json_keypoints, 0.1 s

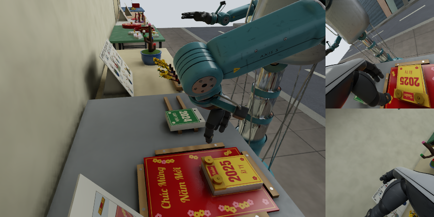R 464 -94 340, 7 100 3, 100 -7 1, 96, tips 15 -12 123, 21 106 124, 4 106 125. L 66 570 154, 0 0 -100, 8 100 0, 42, tips 15 -18 124, 24 -75 125, 6 -76 126. Base. Camera -23 948 459, 46 -71 -54, -84 -55 0
{"right": {"points": [456.0, -214.1, 336.1, 406.0, -90.6, 339.3, 521.7, -98.2, 340.6], "thumb": [15.0, -12.0, 123.1], "index": [21.2, 105.6, 124.3], "middle": [4.0, 106.3, 125.3]}, "left": {"points": [66.4, 569.5, 274.1, 68.4, 600.3, 154.1, 63.7, 538.8, 154.1], "thumb": [15.3, -18.4, 124.1], "index": [24.2, -74.7, 125.3], "middle": [6.3, -75.5, 125.6]}, "base": [0.0, 0.0, 0.000]}

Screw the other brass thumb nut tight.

{"done": true}
